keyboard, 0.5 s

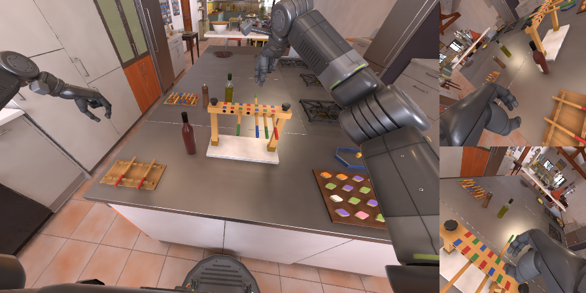R 155 221 573, 0 100 0, 1 0 100, 20, tips 15 29 124, 24 64 125, 7 65 126, -10 40 66, -21 39 60. L -463 327 490, 1 100 1, -65 1 -76, 19, tips 15 -30 125, 24 -64 126, 6 -64 126, -10 -40 66, -21 -39 60. Base. Head 4 45. Camera 605, 0 71 70, 100 0 0

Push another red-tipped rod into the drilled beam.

R> x1 L> d59 f103 s43 i2 e29 l5
